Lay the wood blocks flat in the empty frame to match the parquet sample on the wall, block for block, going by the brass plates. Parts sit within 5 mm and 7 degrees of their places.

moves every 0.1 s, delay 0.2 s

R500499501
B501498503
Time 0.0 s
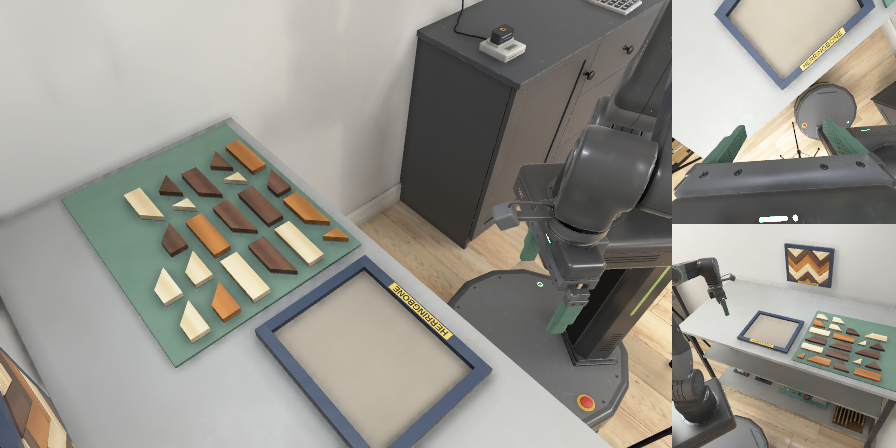C549 R570654350500600500495500600110e620552415

B505491509
B511482519
B516473529
B521466537
B525459544
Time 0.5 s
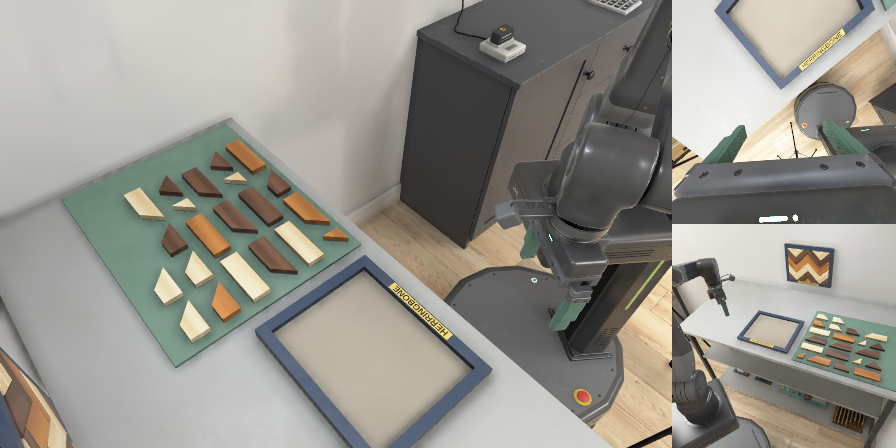C549 R570654352500600500492500600110e619552418

B529454551
B532449556
B535446560
B536444562
B537444563
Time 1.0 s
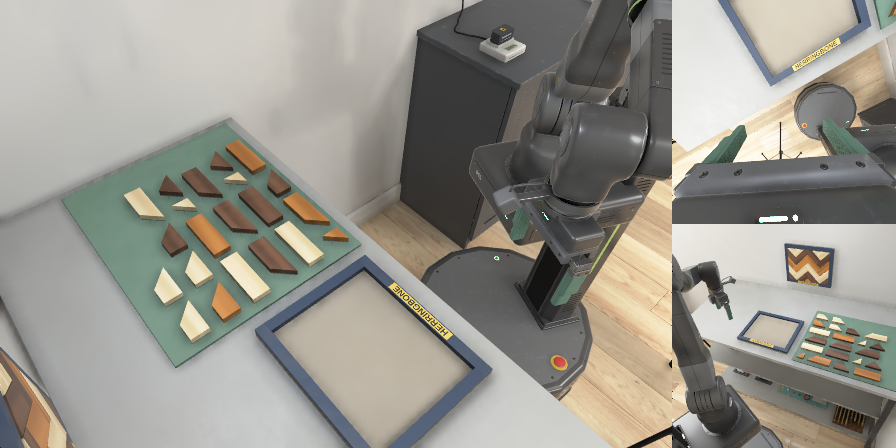C549 R571654361500600500475500597110e608552434

B537444563
B535446561
B533449557
B530453552
B526458546
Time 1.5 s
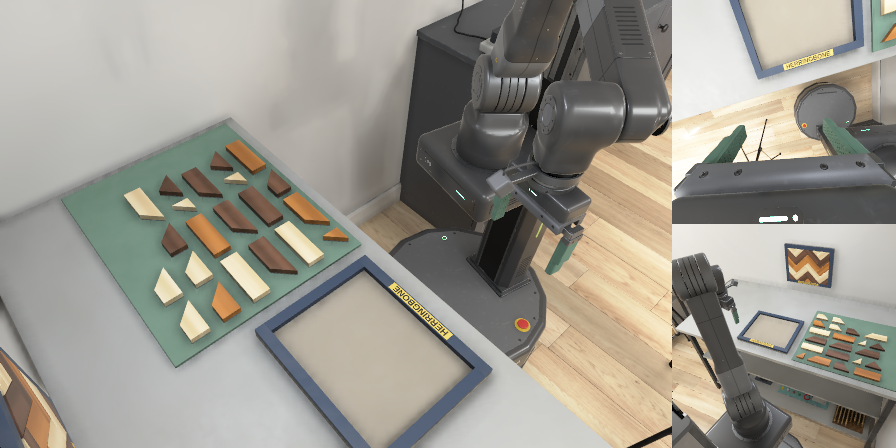C549 R569654374500600500451500587110e588552452

B521465539
B516473530
B511481521
B506489512
hold
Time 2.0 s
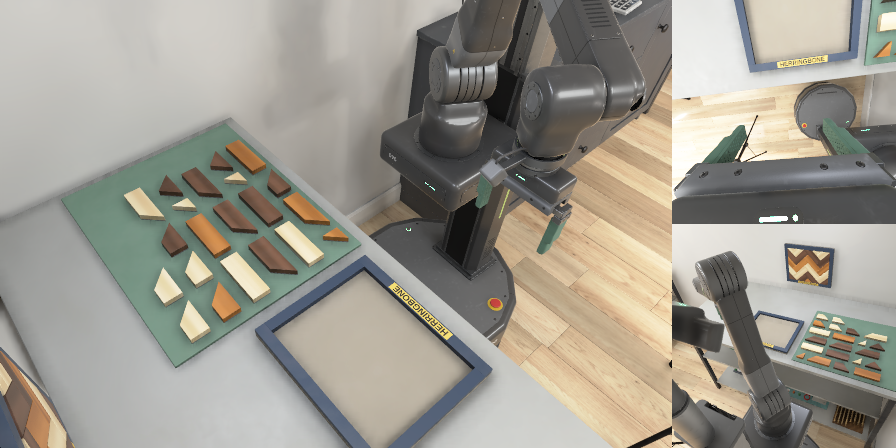C549 R567654381500600500440500580110e572552462

hold
hold
hold
hold
R493502506500498500460
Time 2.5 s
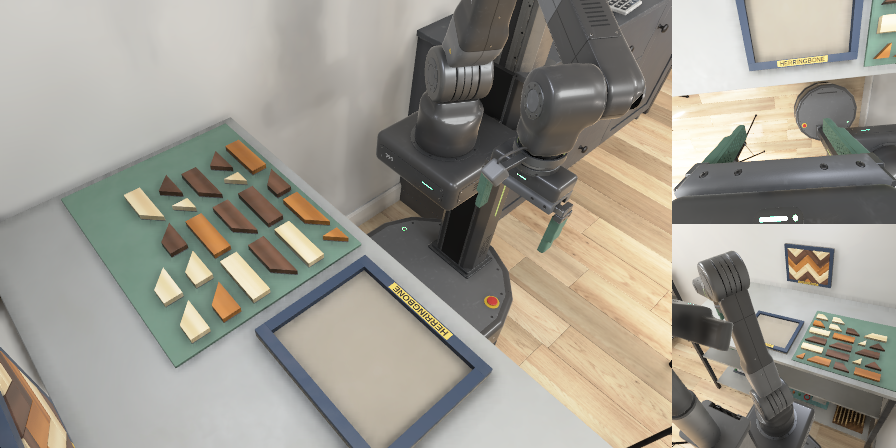C549 R567654381500600500438500578110e570552464

R485505512500495500460
R473508520499492500460
R464512526500489500460
R459514530500487500475
R457515532500486500500
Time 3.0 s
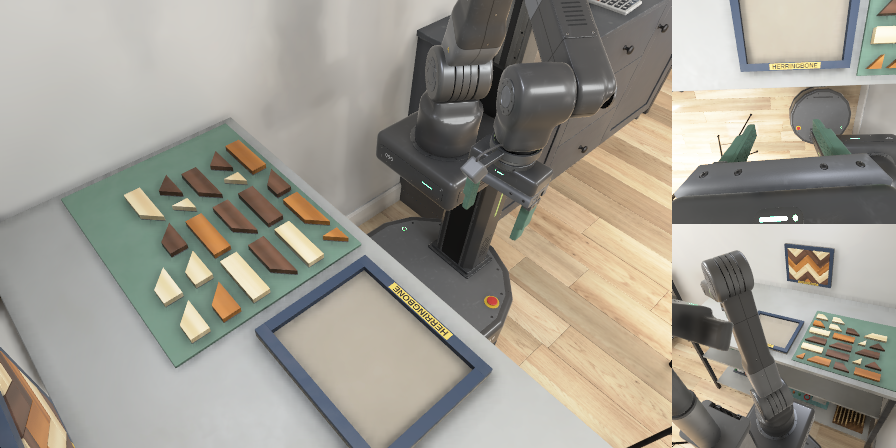C549 R561656386500600500433500574081e568551466

R456515533500485500500
R455516533500485500500
R455516533500485501500
R455515533500486501500
R455515533500486501500
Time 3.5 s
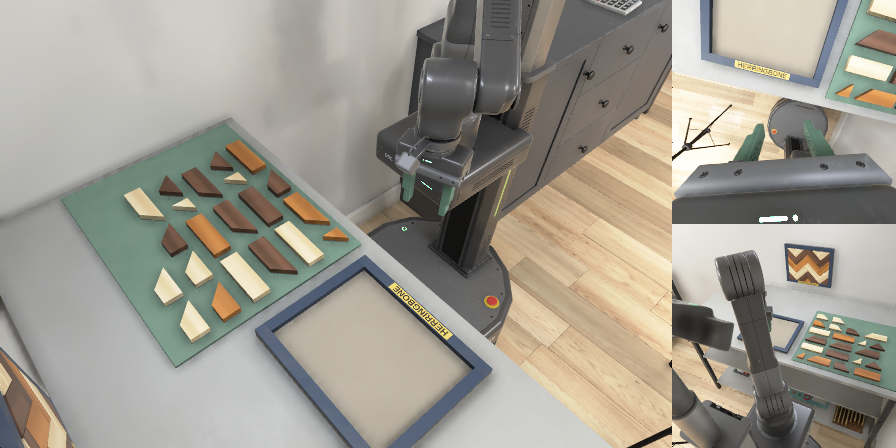C549 R535666405501600500414501551056e563550473

R455516533500485501500
R455516533501485501500
R455516533501486501500
R456516532500486501500
R456515532500485501500
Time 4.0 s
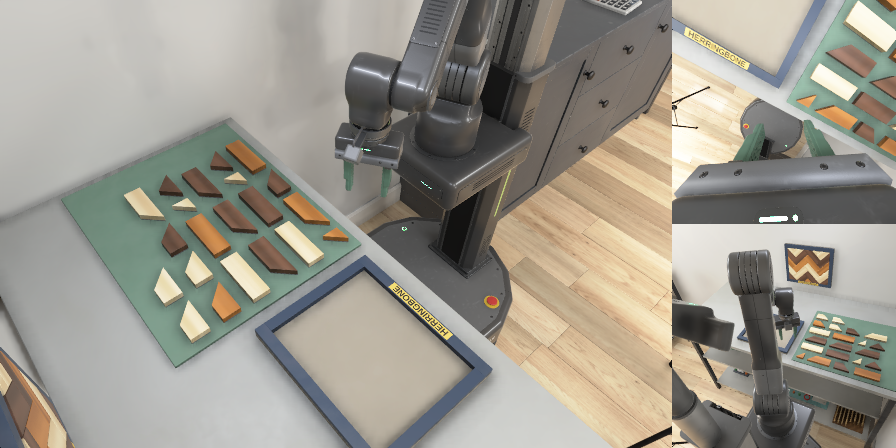C549 R511674423501600500403501526056e555550473

R455515533500485501500
R455516533501486501500
R455516532501486501500
R455516532500485501500
R455516532500485501500
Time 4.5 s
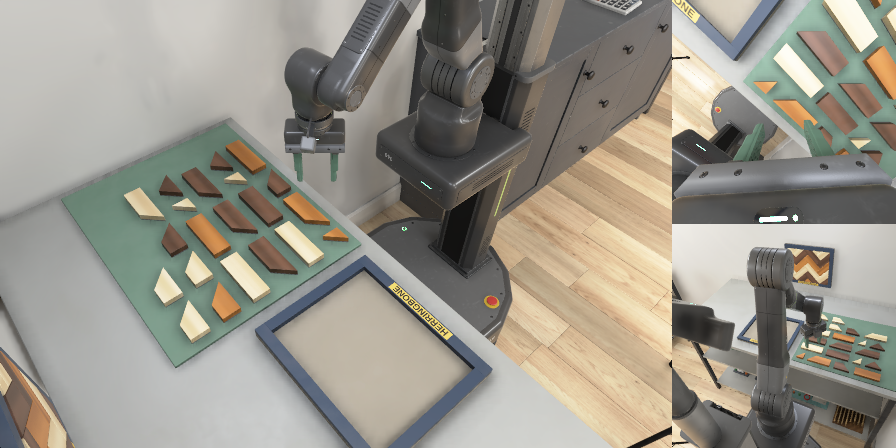C549 R488683441501600500400501499056e542553470

R455516532501486501500
R455516532501486501500
R455516533500485500500
R455515533500485500500
R455515532500486501500
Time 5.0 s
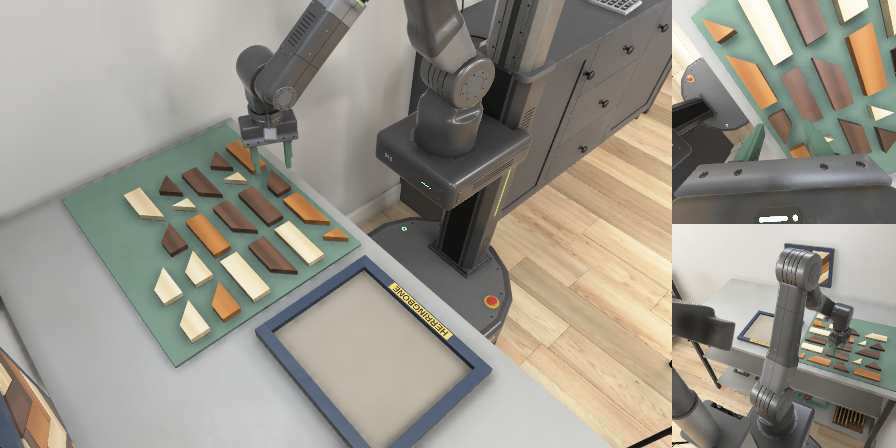C549 R464692459501600500404500472056e522560470

R455516532501486501500
R456516532501485501500
R458515530500486501500
R463513528500488501500
R472509521500490501500
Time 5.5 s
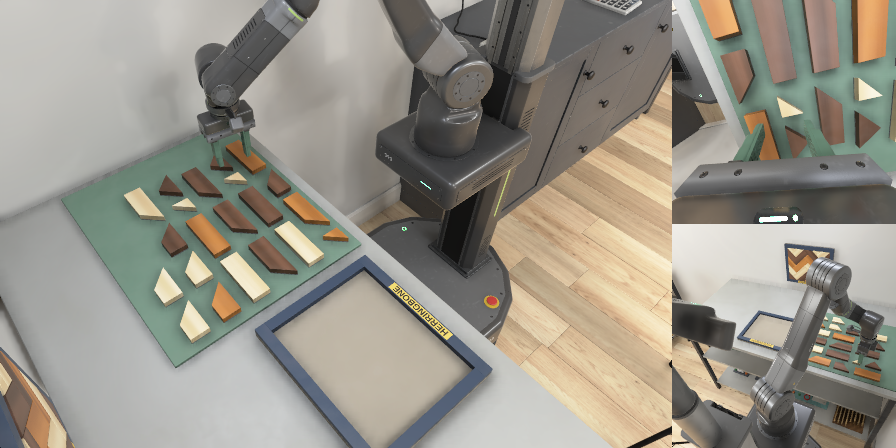C549 R441700475501600500414501449056e501571475

R482506513500493501500
R492502506
hold
R501499500
hold
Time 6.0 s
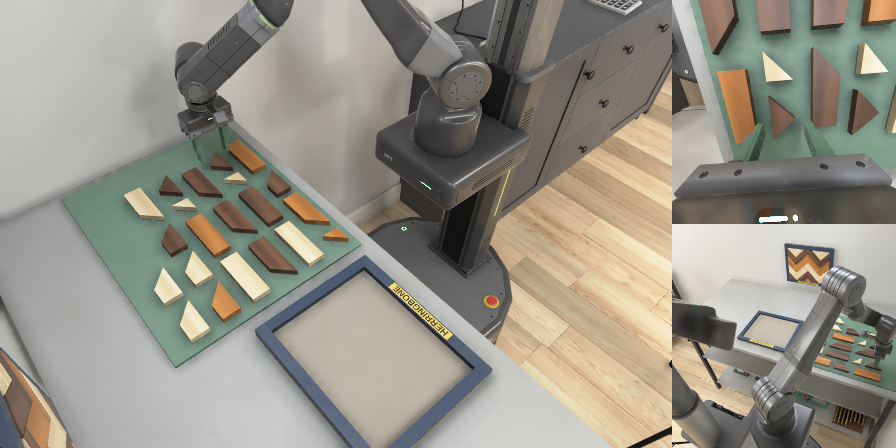C549 R428705485500600499423500436056e491578480

hold
hold
R502498500
R503498499
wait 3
R502508499
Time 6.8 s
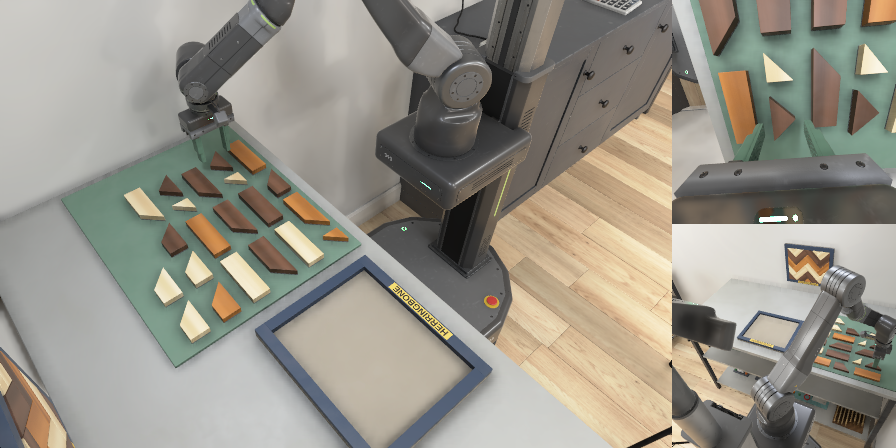C549 R428705485500600500423500436056e492578480

R503517499501501500500
R502516499
R501509499500500500474
R501503500
hold
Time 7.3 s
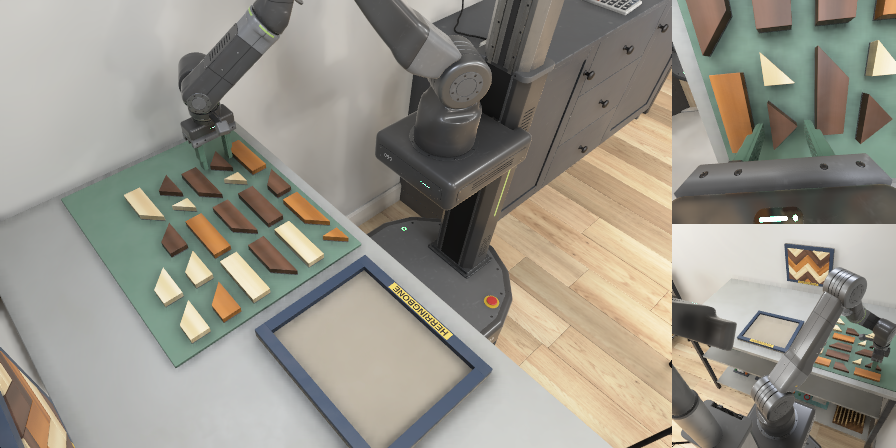C549 R429710484500600501422501437056e489581479

hold
hold
hold
R501498499
R501490499
R502481499500501500500
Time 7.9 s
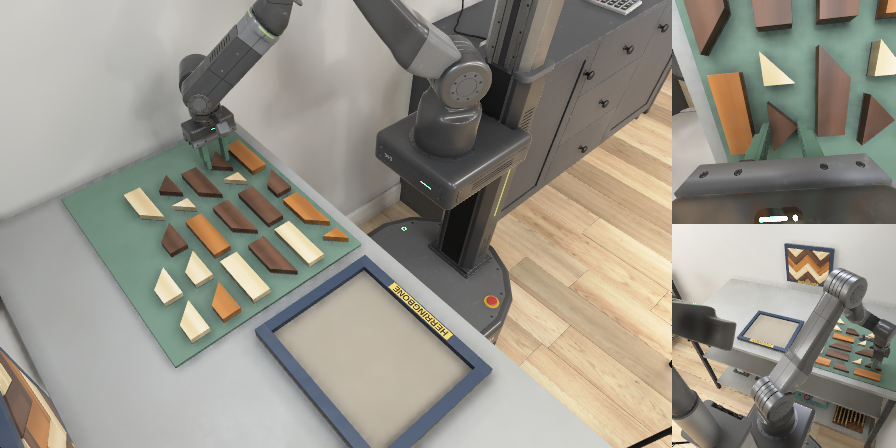C549 R429711484500600500423500437038e488582479

R508477494500505500500
R516478485500511500500
R527482473500519500500
R538487464500525500500
R544493458500529500500
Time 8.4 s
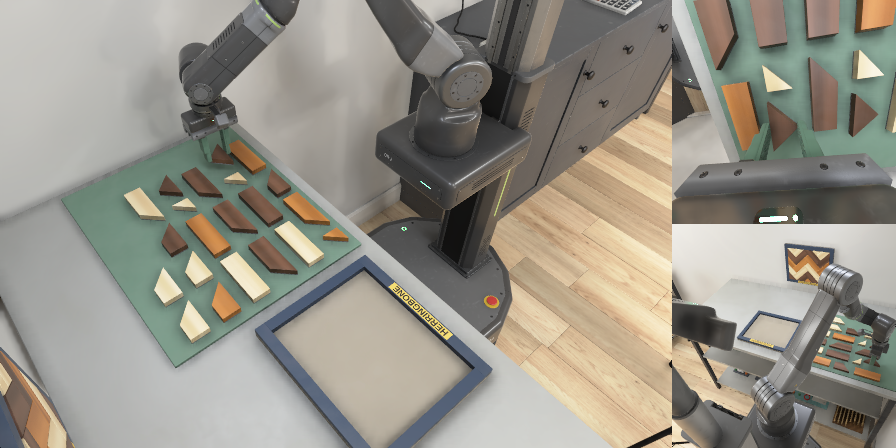C549 R432702481500600500418500443038e495576478

R546497455500532500500
R547499454500533500500
R547499454499533500500
R547499455499533500500
R547500455499533499500
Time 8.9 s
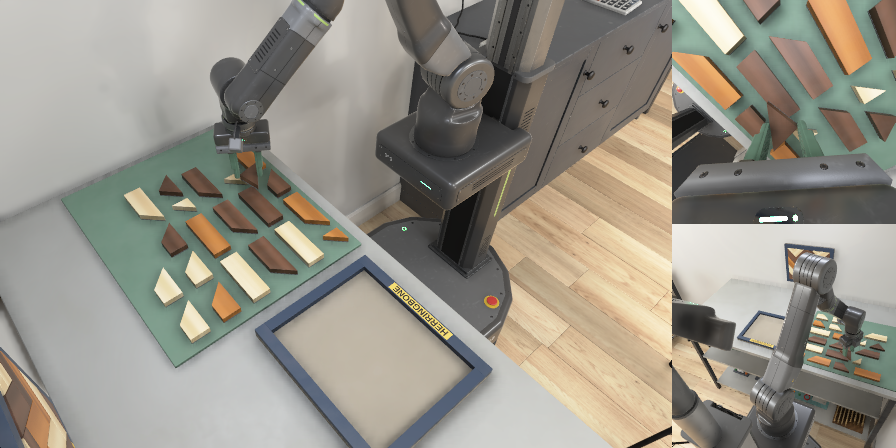C549 R454699458500600501400500495038e510567467

R547500454499533499500
R547499454500533499500
R547499454500534500500
R546499454499534500500
R547500454499533500500
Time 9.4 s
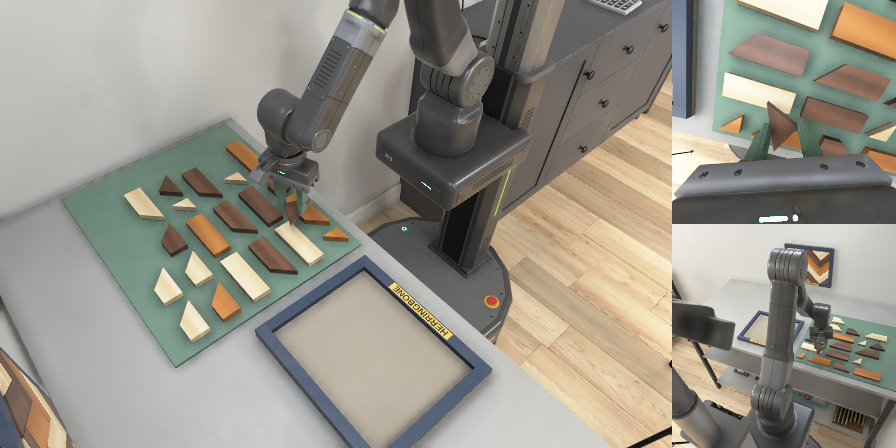C549 R479699433500600501416500554038e525563455

R546500455499533499500
R544500457499533499500
R540501460499533499500
R530504469500531500500
R520506480500529500500
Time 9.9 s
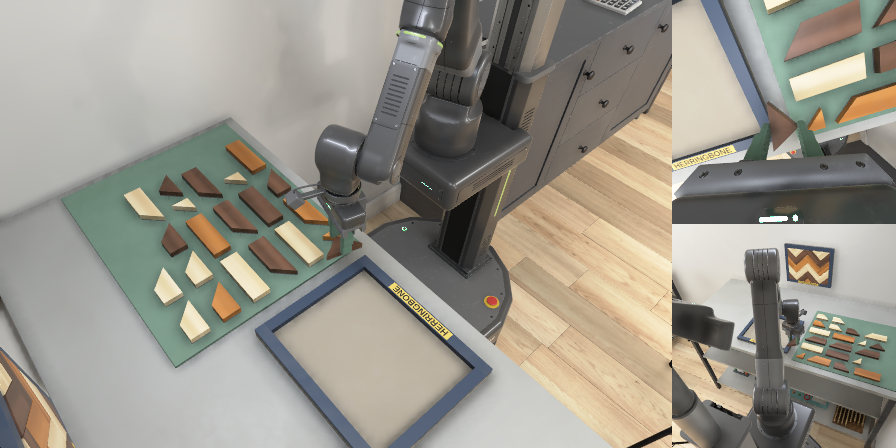C549 R504699408500600500463500593038e540563444

R509509491499522500500
R502510497499514500500
R500510500500507499500
R500507501
R500503501
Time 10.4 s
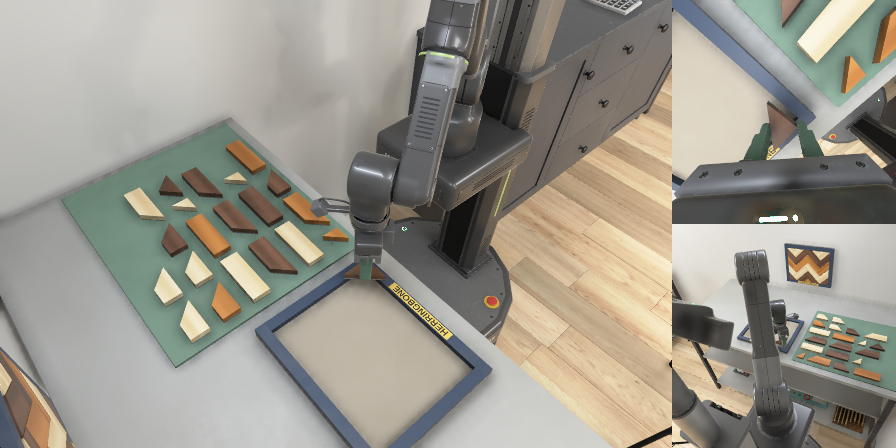C549 R513703398500600500506500600038e545566437

R500500501499500501500
hold
R500499502500500500500
hold
hold
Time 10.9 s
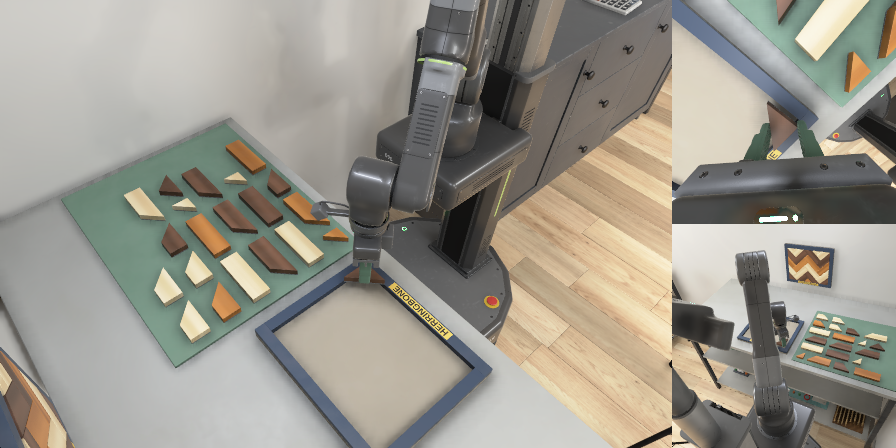C549 R513705398500600500510500600038e544568435

R500500501
R500502502
R500504502
R500506502
R500507503
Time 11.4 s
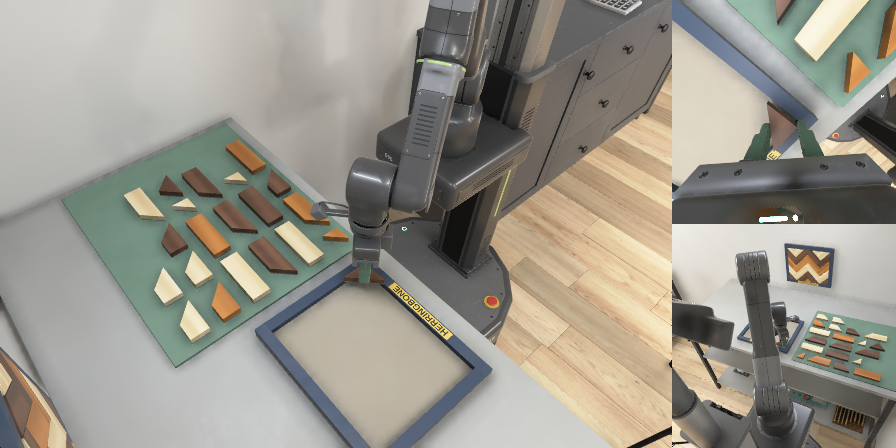C549 R513706399500600500510500600038e544568435

R500507504
R500504503
R500502502500500500510
R500500501500500500506
hold
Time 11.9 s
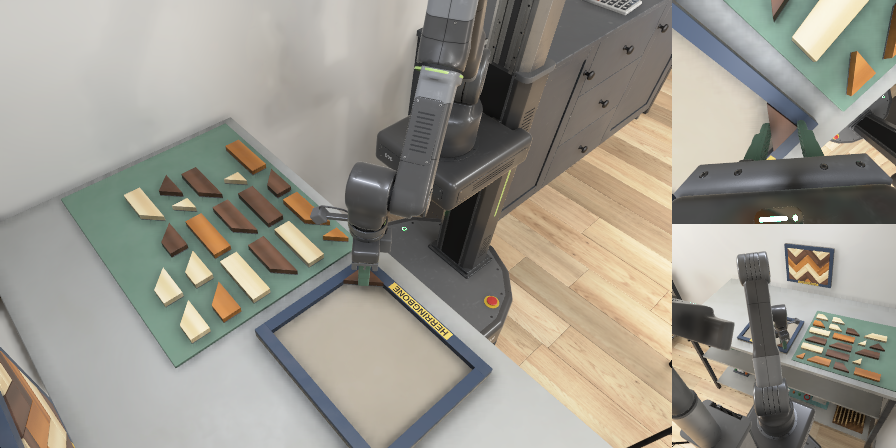C549 R513709400500600500510500600038e543570433

hold
hold
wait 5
R500500502
R499500503
hold
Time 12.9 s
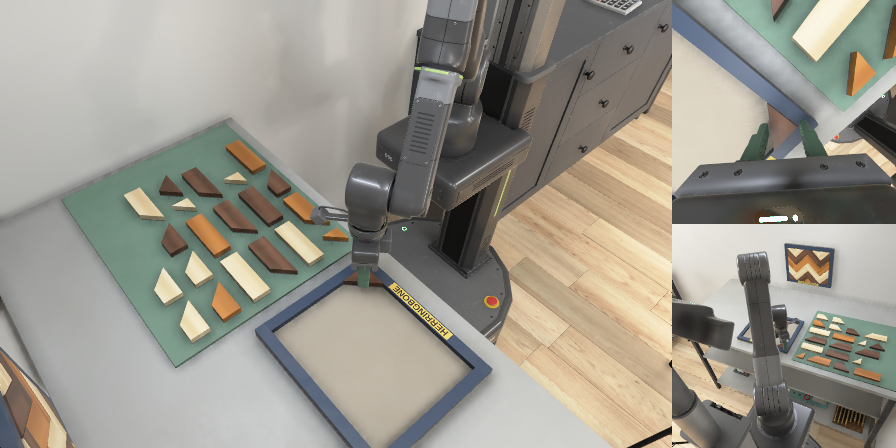C549 R513710400500600500510500600044e543570433

R500499501
hold
hold
R500494501
R499487502500500500512
R492483505500502500500
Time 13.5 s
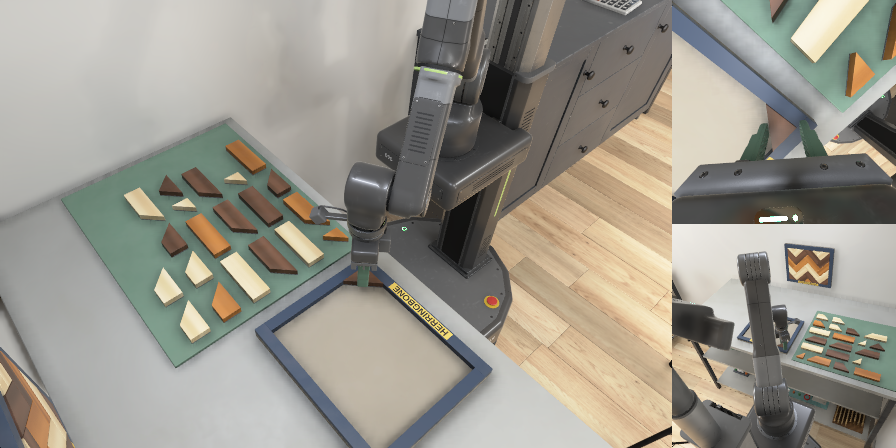C549 R513710400500600500510500600044e542570433

R482482509500503500500
R467484514500505500500
R454488519500508500500
R445494523500509500500
R442498525500510500500
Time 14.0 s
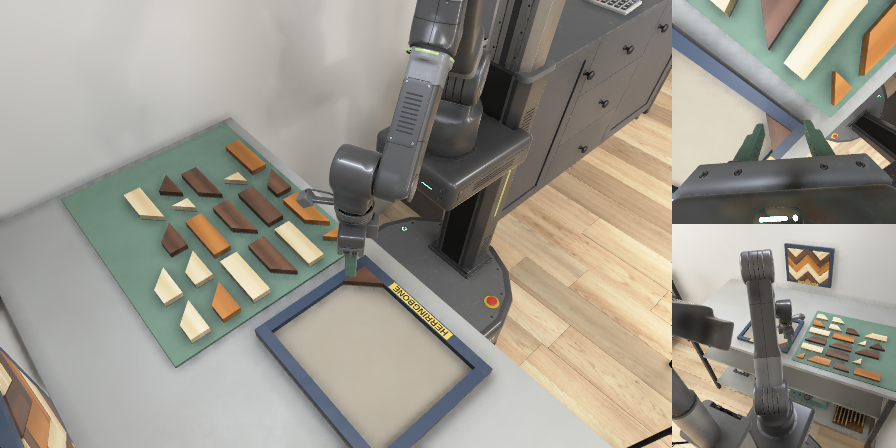C549 R507702402500600500513500599056e540566440

R441499525500510501500
R442499525500510501500
R442500525500510501500
R442500525500510500500
R442499524500509500500
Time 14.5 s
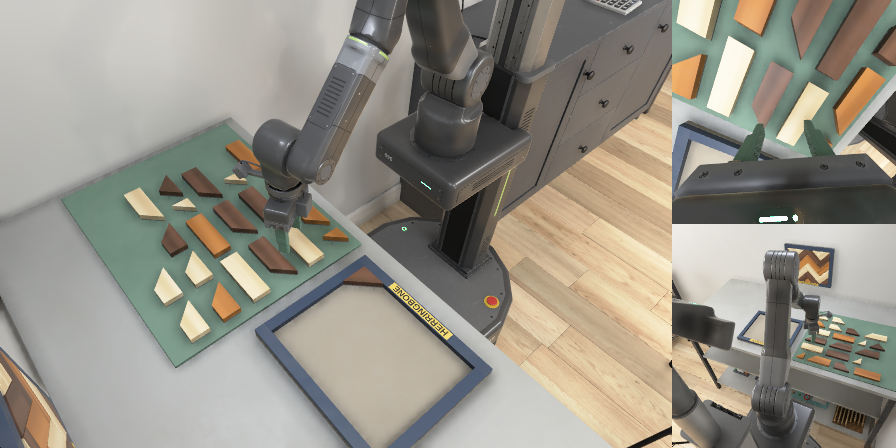C549 R473700416501600500532500595056e522569446

R441499524500509501500
R442500524501510501500
R442500524501510501500
R442500524500510501500
R442499525500510501500
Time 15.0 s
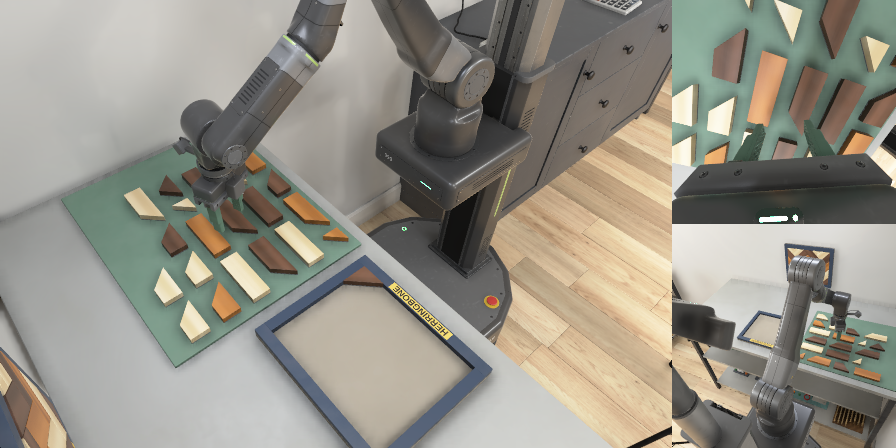C549 R441700430501600500549500587056e504577452

R442499524500510501500
R443499523500509500500
R446500523500509500500
R450501521500510501500
R463503516500510501500
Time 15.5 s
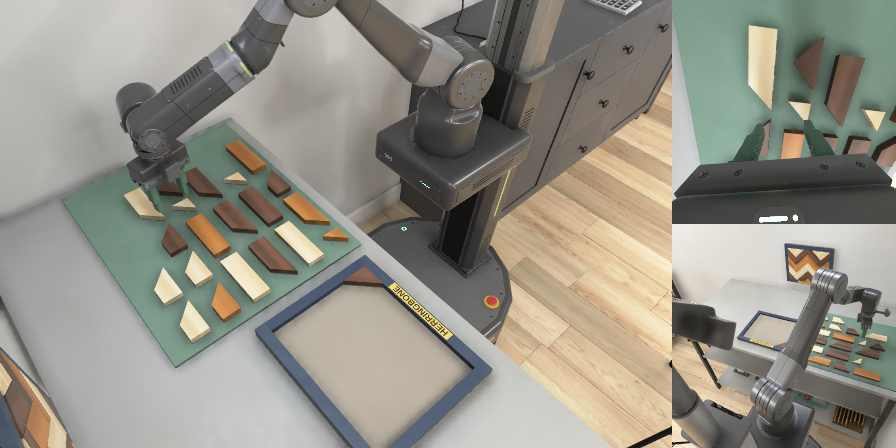C549 R409700443501600500564499577056e486592459

R477505510500508501500
R489506504500506501500
R497507501500504501500
R501504500
R502501500500501500500
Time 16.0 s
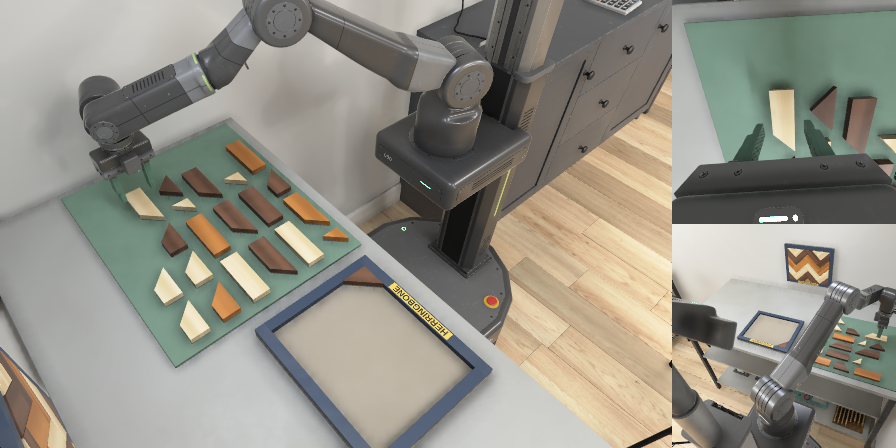C549 R391703451501600500576500565056e475606462

hold
hold
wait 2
R502499499
R502499498
hold
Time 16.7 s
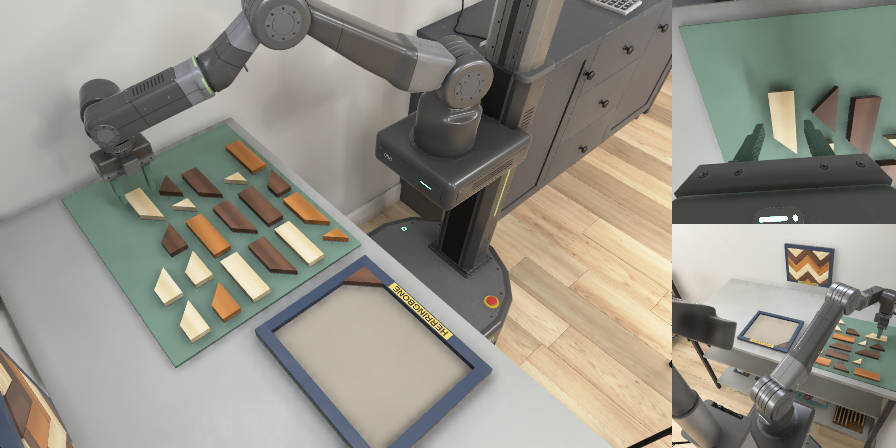C549 R391704451500600500577500564056e475606462

hold
hold
R502509500
R502518499
R501517499
R500508500500500501474
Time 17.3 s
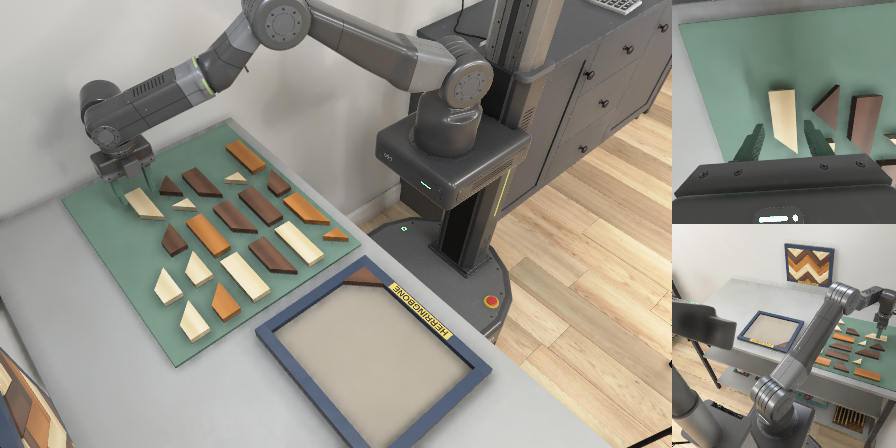C549 R392706450500600500577500564056e474607462

R501503500
hold
hold
hold
hold
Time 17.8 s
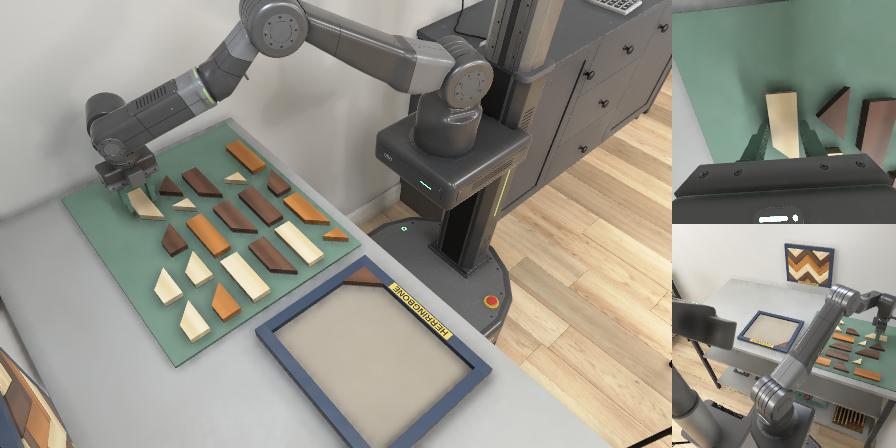C549 R392711450500600500577500564039e473609461

R501497500
R501489500
R503480500500499500500
R510477496500493500500
R519478490500485500500
R534482483501472500500
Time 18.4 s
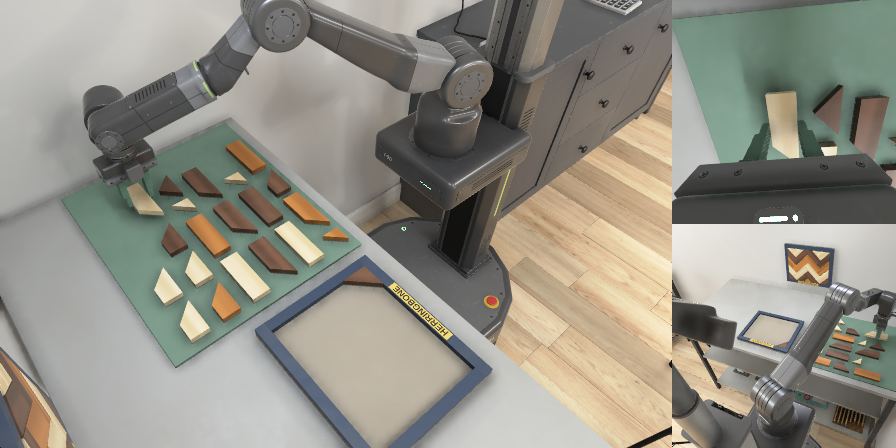C549 R392706450500600500576500565038e474607462

R546487477500461500500
R554492473500455500500
R557496472500452499500
R559499471500450499500
R559499471500450499500
